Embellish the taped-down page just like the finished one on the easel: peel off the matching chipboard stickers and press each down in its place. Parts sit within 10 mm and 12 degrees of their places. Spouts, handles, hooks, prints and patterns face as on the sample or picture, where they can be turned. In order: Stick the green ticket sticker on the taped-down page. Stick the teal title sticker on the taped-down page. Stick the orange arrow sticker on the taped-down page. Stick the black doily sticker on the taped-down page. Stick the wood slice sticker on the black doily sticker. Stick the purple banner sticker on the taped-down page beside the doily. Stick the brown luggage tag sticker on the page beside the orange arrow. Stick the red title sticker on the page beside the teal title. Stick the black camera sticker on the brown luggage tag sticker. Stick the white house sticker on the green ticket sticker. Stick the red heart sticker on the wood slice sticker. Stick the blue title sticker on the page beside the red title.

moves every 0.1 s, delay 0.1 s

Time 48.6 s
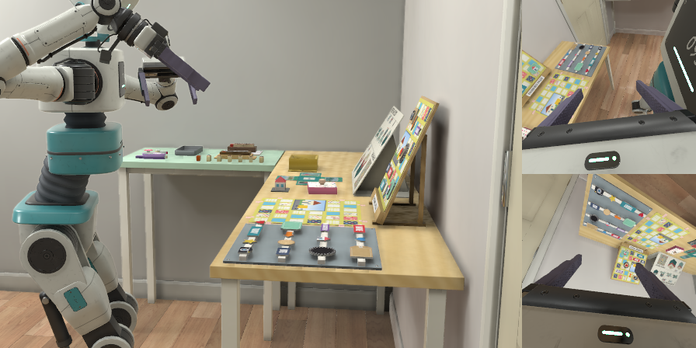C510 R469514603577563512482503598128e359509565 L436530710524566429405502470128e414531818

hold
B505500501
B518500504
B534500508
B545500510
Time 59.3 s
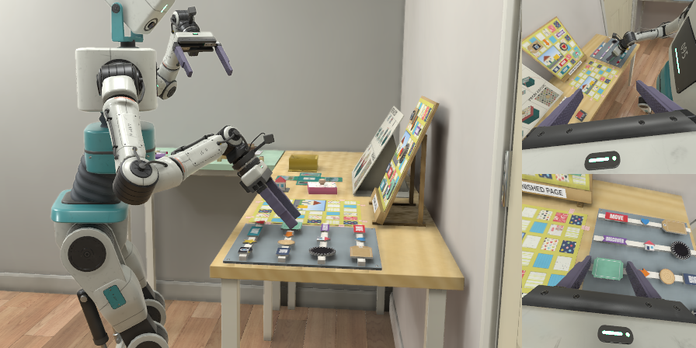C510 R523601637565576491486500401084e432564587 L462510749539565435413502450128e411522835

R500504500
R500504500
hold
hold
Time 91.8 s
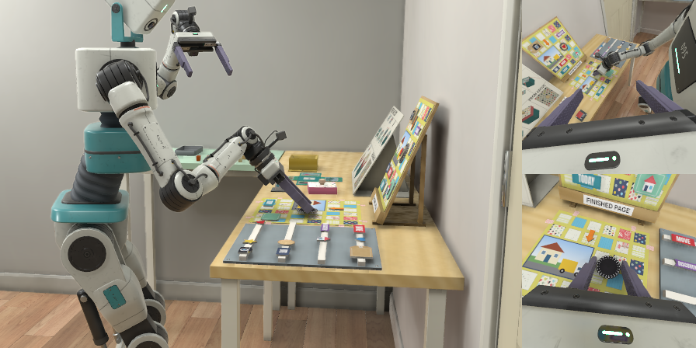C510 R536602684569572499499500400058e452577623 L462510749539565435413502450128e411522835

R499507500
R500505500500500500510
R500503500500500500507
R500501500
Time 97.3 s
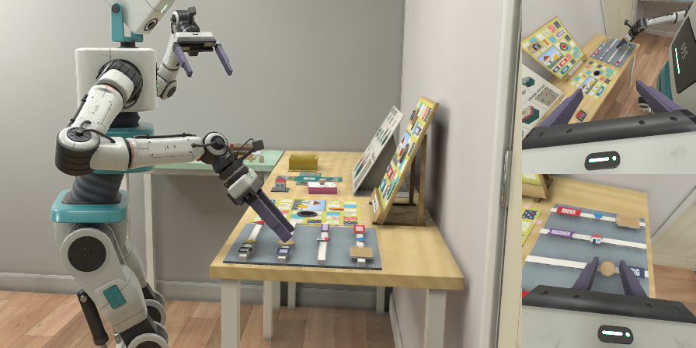C510 R518599599566574491487500401050e405546572 L462510749539565435413502450128e411522835

R500506500
R500507500
R500506500
R500504500
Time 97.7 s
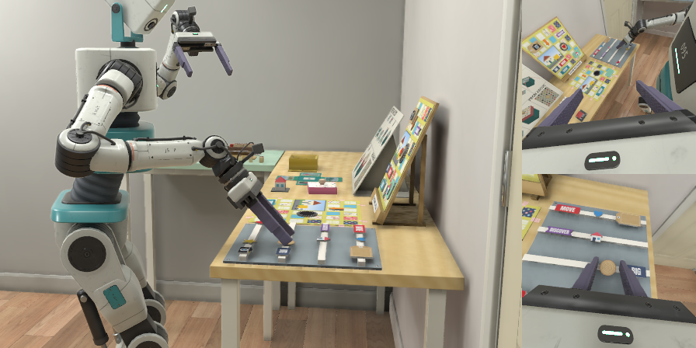C510 R518601599566574491486500401050e405546572 L462510749539565435413502450128e411522835

hold
hold
R500501500500501500474
hold
R500501501500500500500
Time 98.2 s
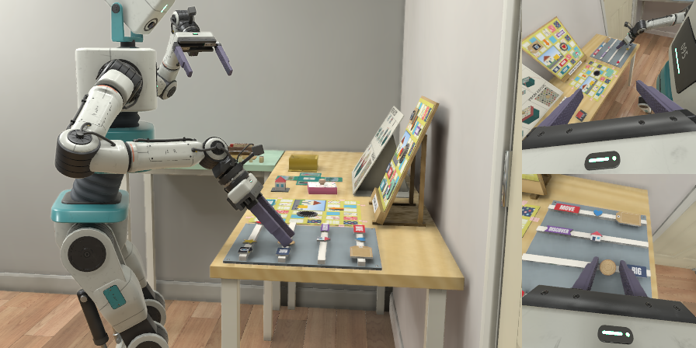C510 R518601599567574491486500401050e405547572 L462510749539565435413502450128e411522835

hold
hold
hold
hold
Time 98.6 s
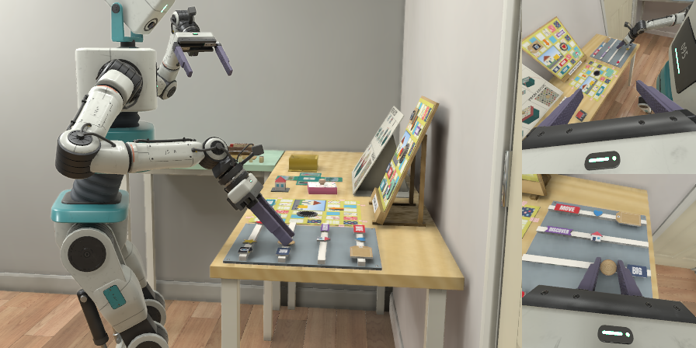C510 R518601599567574490486500401038e405547573 L462510749539565435413502450128e411522835

hold
R500498500
R500494503
R502490510
R505488517e516496497
R507488528
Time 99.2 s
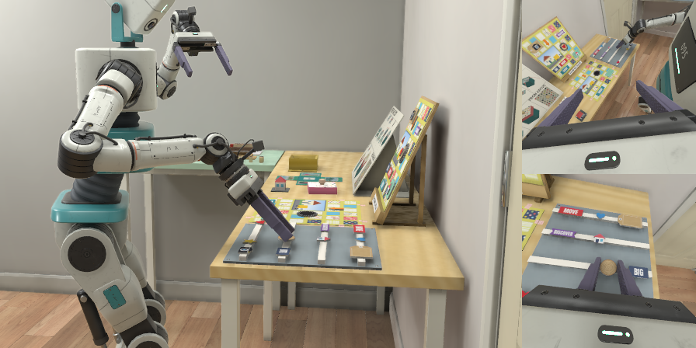C510 R518599602566574490486500401038e407547572 L462510749539565435413502450128e411522835

R508489537
R509491542
R510493546
R511495549
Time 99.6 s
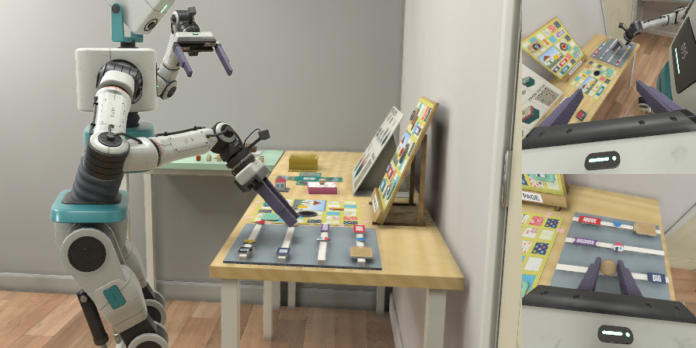C510 R522594618566574490485499401038e420548573 L462510749539566435413502450128e411522835

R511496551
R511498552
R511499551
R511500551
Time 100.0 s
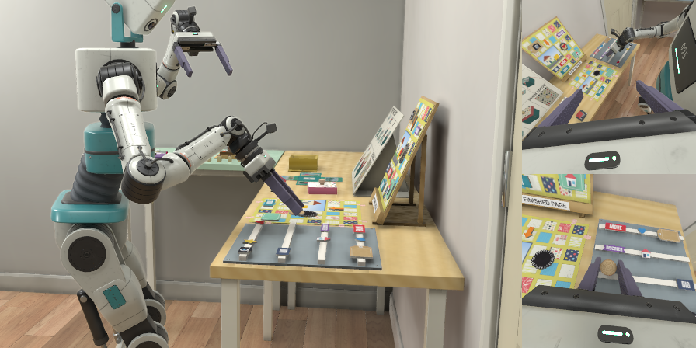C510 R527593640566574490486500401038e436564588 L462510749539566435413502450128e411522835

R511501551
R511503551
R511505550
R510507548
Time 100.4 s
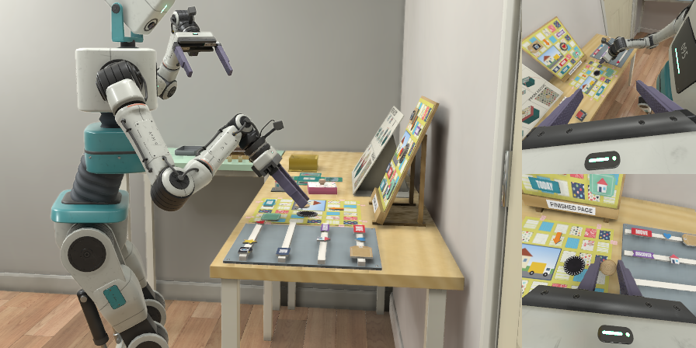C510 R532594663566574490486500401038e449573608 L462510749539566435413502450128e411522835

R509509544
R507511536
R505513526e506501518
R503512515
